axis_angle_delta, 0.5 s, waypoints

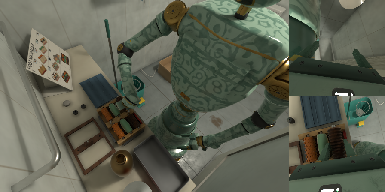R 370 -267 838, -3 -52 -86, -100 6 0, 42. L 175 135 635, 46 -61 -64, 89 29 36, 110. Base. Camera 602 141 1606, -41 -39 -83, -75 66 6

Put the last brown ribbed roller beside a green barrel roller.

right position: 0.3 0.3 -1.3; rotation: -0.40 0.07 0.91 0.5; gripper: 2.8
left position: 0.0 0.0 0.0
base: 0.0 0.0 0.0
